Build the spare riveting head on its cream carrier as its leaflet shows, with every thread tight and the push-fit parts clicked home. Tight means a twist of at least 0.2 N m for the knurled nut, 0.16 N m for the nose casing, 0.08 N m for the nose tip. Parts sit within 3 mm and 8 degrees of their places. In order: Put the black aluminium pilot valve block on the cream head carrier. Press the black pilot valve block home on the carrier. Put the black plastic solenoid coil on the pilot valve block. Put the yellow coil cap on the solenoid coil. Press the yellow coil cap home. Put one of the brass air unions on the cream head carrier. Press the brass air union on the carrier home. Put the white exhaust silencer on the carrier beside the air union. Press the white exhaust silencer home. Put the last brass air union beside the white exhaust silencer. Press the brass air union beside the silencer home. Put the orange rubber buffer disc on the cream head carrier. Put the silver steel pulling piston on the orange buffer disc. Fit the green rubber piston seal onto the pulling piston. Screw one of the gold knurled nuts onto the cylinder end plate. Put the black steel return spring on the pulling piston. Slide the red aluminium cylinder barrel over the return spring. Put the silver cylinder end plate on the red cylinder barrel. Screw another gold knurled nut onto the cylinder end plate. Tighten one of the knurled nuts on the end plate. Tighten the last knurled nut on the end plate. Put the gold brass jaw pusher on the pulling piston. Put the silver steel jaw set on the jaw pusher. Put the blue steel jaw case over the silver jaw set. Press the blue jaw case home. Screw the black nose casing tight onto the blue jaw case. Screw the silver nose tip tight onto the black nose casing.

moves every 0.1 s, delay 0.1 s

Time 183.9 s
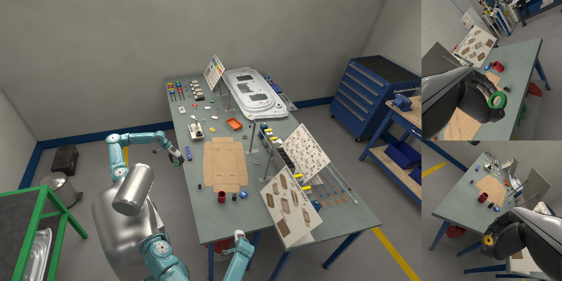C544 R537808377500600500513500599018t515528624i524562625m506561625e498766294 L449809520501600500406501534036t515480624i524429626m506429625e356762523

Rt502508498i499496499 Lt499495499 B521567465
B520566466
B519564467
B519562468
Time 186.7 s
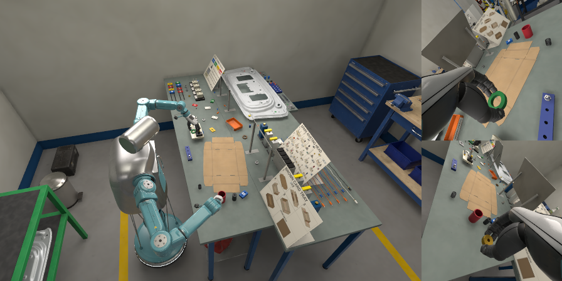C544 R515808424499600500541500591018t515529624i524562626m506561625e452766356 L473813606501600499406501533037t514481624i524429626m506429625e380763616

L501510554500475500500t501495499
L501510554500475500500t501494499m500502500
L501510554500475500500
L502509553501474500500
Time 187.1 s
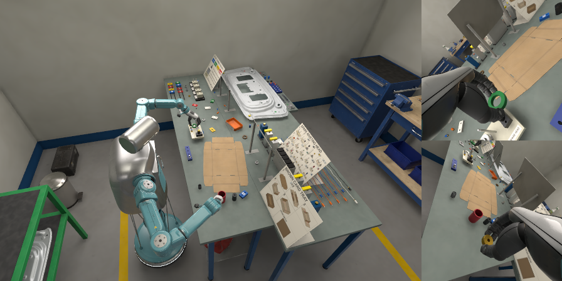C544 R515808424499600500541500591018t515529624i524562626m506561625e452766356 L474817628501600499400501497036t515480624i524429626m506429625e379763616

L502509553501474500500
L502510553501475500500
Rt499508498 L502510553501475500500
L502512549501477500500
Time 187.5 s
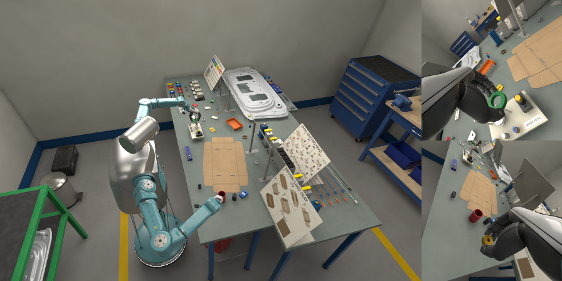C544 R515808424499600500541500591018t515529624i524562626m506561625e452766356 L474821651501600499408500461036t515480624i524429626m506429625e385764617

L502515542500480500500
L502520531500485500500
L501524521501490500500e516504500
L501528510501495500500
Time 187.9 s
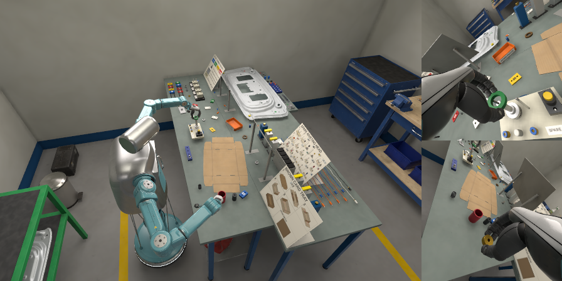C544 R515808424499600500541500591018t514529624i524562626m506562625e452766356 L475829665501600499419500441036t515480624i524429626m506429625e393767617

L501530504
Rt501507499 L500530500t500495499
L501524500
L501517500
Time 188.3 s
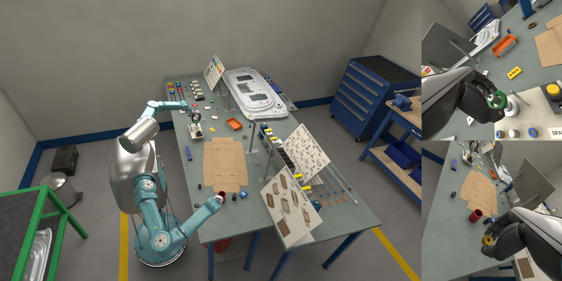C544 R515808424499600500541500591018t514529624i524562626m506562625e452766356 L475840666501600499420500440038t515481624i524428626m506429626e396770616

L500511499
L500506499
L500502500
Rt501506499
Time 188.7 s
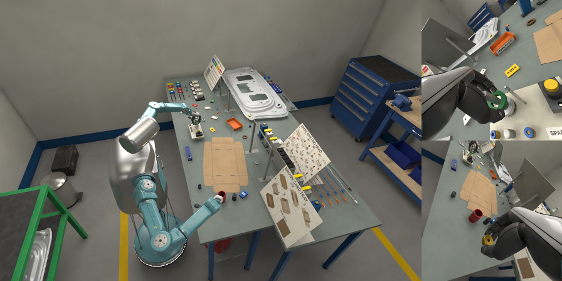C544 R515808424499600500541500591018t514529624i524562626m506562625e452766356 L475844666501600499420500440038t515482624i524428626m506429626e397771616

Rm500498499
hold
Rt501505499i500496499 L500500500500500499500
L499501501498500498500
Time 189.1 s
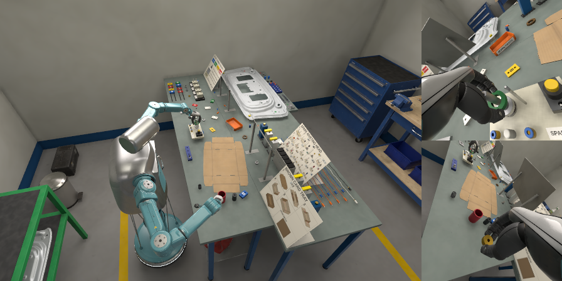C544 R515808424499600500541500591019t515528625i524562626m506562625e452766356 L475844666501600499420501440038t515482624i524428626m506429626e397771616

Rt501504499m500499500 L499503501497500498500
Ri499497499 L500507501
Rt501505499 L500510500
L500512500
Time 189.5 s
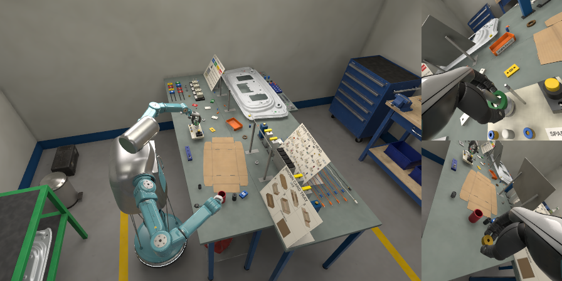C544 R515808424499600500541500591019t515528625i524562626m506562625e452766356 L475846666503600497420500440038t515482624i524428626m506429626e398772616

Rt501506499m500498499 L500511500
L500510500
Ri499496499 L500506500
L500503500
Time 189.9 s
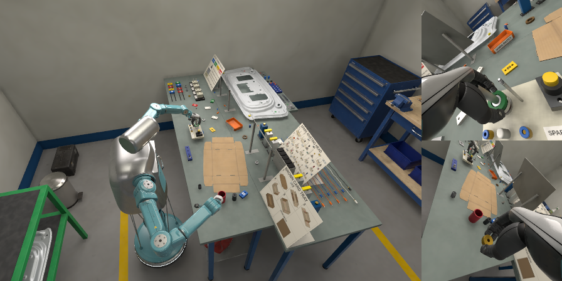C544 R515808424499600500541500591019t515528625i524562626m506562625e452766356 L475850666503600497420501440038t515482624i524428626m506429626e400774615

hold
Ri500496499 Li500504499
Lt501493499
Lt501495499i500503499
Lt500498500i500501500m500501500
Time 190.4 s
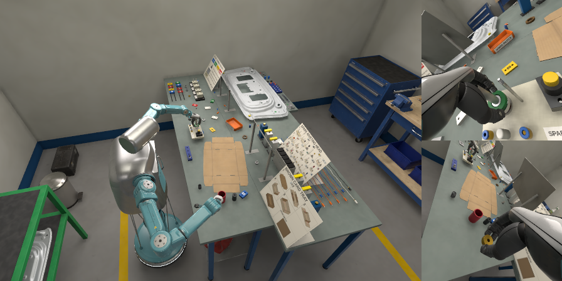C544 R515808424499600500541500591019t515528625i524562626m506562625e452766356 L475850666503600497420501440038t515482624i524428625m506429626e400774615

Rt501505499 Lt500501500i499499500m500499500
Lt500501500i499498500m500498500
Ri499497499m500499500 L500501500t500502500i500498500m500498500
Rt500505499 L499496500t500502500i500497500m500497500
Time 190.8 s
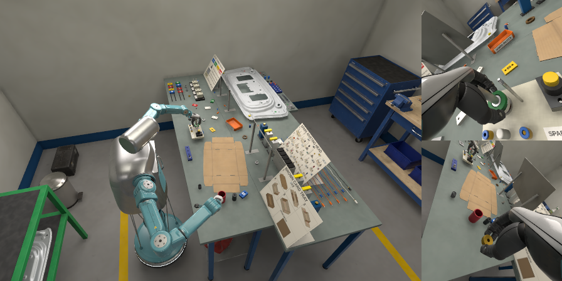C544 R515808424499600500541500591019t515528625i524562626m506562625e452766356 L475850666503600497420501440042t515483624i524426625m506427626e400774615

L499490500t500505500i500493500m500493500
L499479500t500504500m500493500
L500469500t501502500
L500462498
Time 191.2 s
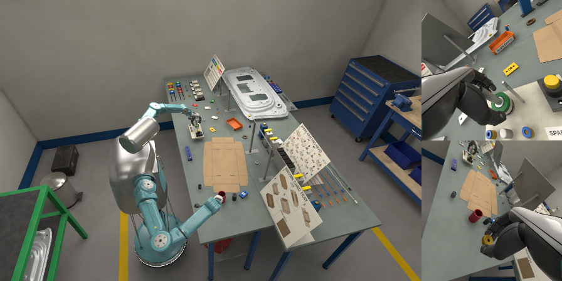C544 R515808424499600500541500591019t515528625i524563626m506562626e452766356 L475844666503600497420501440053t514488624i524420625m506420626e396771616

L500460495t501495500i500503500m500504500
L500467486500502500500t500494500i500505500m500506500
L502477476500503500500t500494500i500505500
L503490462500504500500t500496500i500505500m500506500
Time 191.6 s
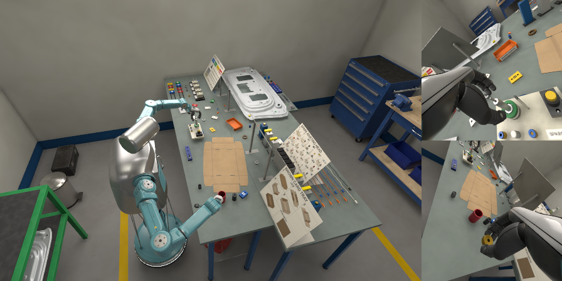C544 R515808424499600500541500591019t515528625i524563626m506562626e452766356 L475829662503600497419501441045t515483624i524423626m506424626e390766617

L504499452500506500500t500496500i500505500
L504506446500507500500t500497500
L504508443500507500500m500502499
L505509442500507501500t500496500i500503500m500503499
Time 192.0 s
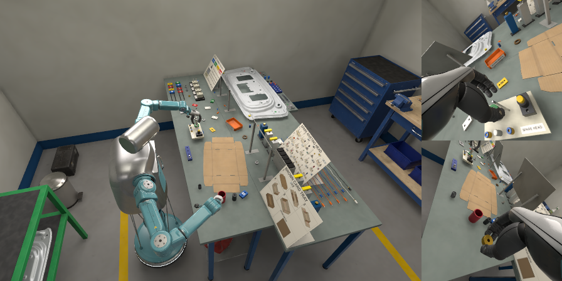C544 R515808424499600500541500591019t515528625i524563626m506562626e452766356 L477829642503600498414502448035t515479624i524428625m506429626e384765617

L505509443499506501500t499500500i500501500m500501500
L505509442499506500500t500499500m500499500
L504509442500507500500i500499500
L504509443500507501500e513503501
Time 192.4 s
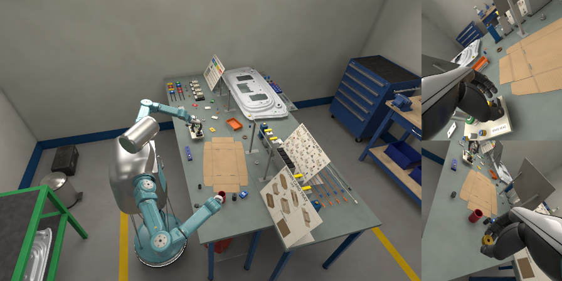C544 R515808424499600500541500591019t515528625i524563626m506562626e452766356 L478833617503600498410502456033t515478624i524430626m506430625e385767617

L505509443500507501500e518502501
L505509443500507500500
L504510442500507500500
L504509442500507500500
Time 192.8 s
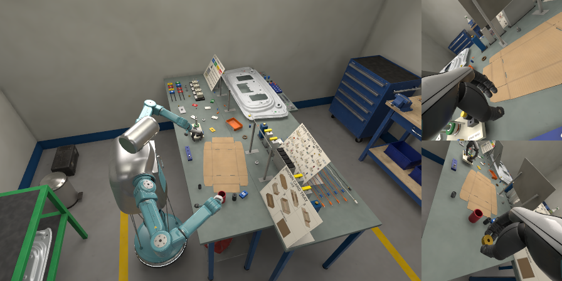C544 R515808424499600500541501591019t515528625i524563626m506562626e452766356 L480837593502600498406501465033t515477624i524429626m506429625e394769617

L505508443500507500500
L505509443500507501500
L504510442500507501500e540514490
L504509442500507500500e543514486
